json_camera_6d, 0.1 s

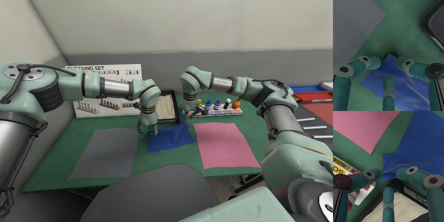R 110 36 599, 5 66 75, -98 17 -8, 28, tips 0 -22 147, 19 11 147, -19 11 146. L -92 103 567, -10 73 68, 23 -65 73, 28, tips 0 22 147, 19 -11 147, -19 -11 147. Base. Head -17 43. Camera 507, 0 -73 -69
{"right": {"position": [0.110, 0.036, 0.599], "rotation": [0.178, 0.728, -0.662, -0.983, 0.168, -0.079], "gripper": 0.028, "thumb": [0.000, -0.022, 0.147], "index": [0.019, 0.011, 0.147], "middle": [-0.019, 0.011, 0.146]}, "left": {"position": [-0.092, 0.103, 0.567], "rotation": [-0.968, -0.230, 0.099, 0.228, -0.646, 0.728], "gripper": 0.028, "thumb": [0.000, 0.022, 0.147], "index": [0.019, -0.011, 0.147], "middle": [-0.019, -0.011, 0.147]}, "base": [0.000, 0.000, 0.000], "head": [-0.300, 0.750]}

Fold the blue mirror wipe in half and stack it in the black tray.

{"right": {"position": [0.112, 0.032, 0.584], "rotation": [0.346, 0.669, -0.657, -0.936, 0.290, -0.198], "gripper": 0.028, "thumb": [0.000, -0.022, 0.147], "index": [0.020, 0.011, 0.146], "middle": [-0.020, 0.011, 0.146]}, "left": {"position": [-0.091, 0.097, 0.548], "rotation": [-0.984, -0.172, 0.035, 0.142, -0.663, 0.735], "gripper": 0.029, "thumb": [0.000, 0.022, 0.147], "index": [0.019, -0.012, 0.147], "middle": [-0.019, -0.011, 0.147]}, "base": [0.000, 0.000, 0.000], "head": [-0.302, 0.750]}
